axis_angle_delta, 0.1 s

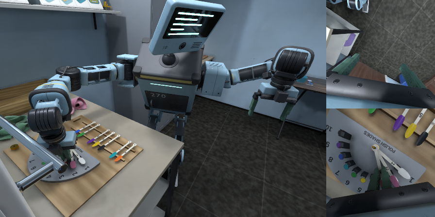R 617 -309 45, -20 -8 -98, -38 92 1, 7. L 391 436 231, 0 0 -100, 0 100 0, 110. Base. Camera 1006 107 548, -86 -12 -50, -17 98 7

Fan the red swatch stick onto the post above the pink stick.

right position: 0.0 0.0 -0.1; rotation: -0.06 -0.08 1.00 0.2; gripper: 0.0
left position: 0.0 0.0 0.0
